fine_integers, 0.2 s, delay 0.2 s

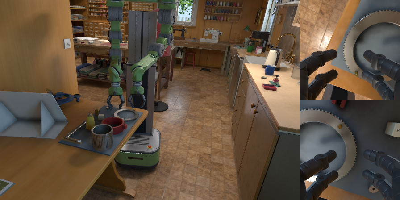R 511 -112 82, 0 0 -100, 19 -98 0, 40, tips 18 -28 147, 18 28 147, -18 28 147, -18 -28 147. L 484 30 88, 1 1 -100, 20 -98 -1, 40, tips 18 28 147, 18 -28 147, -18 -28 147, -18 28 147. Base. Camera 1789 179 706, -92 -4 -40, -6 100 5
51083,-11250,8250,31253,3048,37,3956,1842,-2771,14653,1842,2785,14665,-1842,2785,14665,-1842,-2757,14665,48352,2968,8782,-31189,-3093,-105,3983,1842,2802,14659,1842,-2780,14683,-1842,-2780,14683,-1842,2777,14682,0,0,0

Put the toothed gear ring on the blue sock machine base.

51085,-11211,8280,31260,3044,44,3989,1842,-2783,14656,1842,2817,14672,-1842,2817,14672,-1842,-2789,14672,48344,3032,8216,-31261,-3080,-61,3995,1842,2796,14660,1842,-2818,14697,-1842,-2818,14697,-1842,2818,14696,11,-3,-1
